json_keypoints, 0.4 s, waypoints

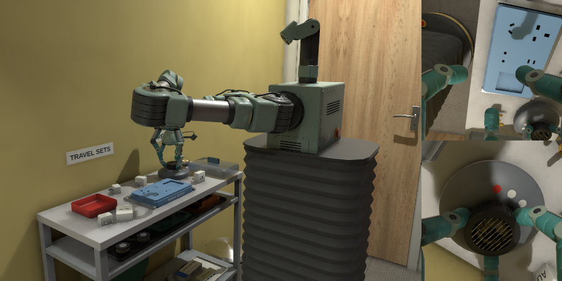R 559 83 56, 0 0 -100, -21 98 0, 51, tips 0 -33 146, 29 17 146, -29 16 146. L 389 287 171, 0 0 -100, 77 64 0, 58, tips 0 37 146, 32 -18 147, -32 -18 147. Base. Camera -373 1147 472, 56 -80 -22, -82 -57 0
{"right": {"points": [559.3, 83.6, 176.2, 566.7, 48.5, 56.3, 552.2, 117.9, 56.1], "thumb": [0.0, -33.1, 145.8], "index": [29.0, 17.1, 145.9], "middle": [-29.3, 16.2, 145.8]}, "left": {"points": [389.3, 286.8, 291.2, 418.9, 311.6, 171.0, 358.9, 261.7, 171.3], "thumb": [0.0, 37.1, 146.4], "index": [32.1, -18.5, 146.8], "middle": [-32.1, -18.5, 146.8]}, "base": [0.0, 0.0, 0.000]}

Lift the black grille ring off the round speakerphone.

{"right": {"points": [559.1, 83.4, 175.0, 586.4, 76.0, 55.1, 532.2, 90.2, 54.9], "thumb": [0.0, -12.1, 137.8], "index": [2.4, 1.8, 133.9], "middle": [-2.9, 1.6, 133.9]}, "left": {"points": [389.5, 287.0, 291.6, 419.2, 311.5, 171.4, 358.9, 261.8, 171.8], "thumb": [0.0, 37.5, 146.5], "index": [31.9, -18.0, 147.0], "middle": [-31.9, -18.0, 147.0]}, "base": [-0.1, -0.3, 0.000]}
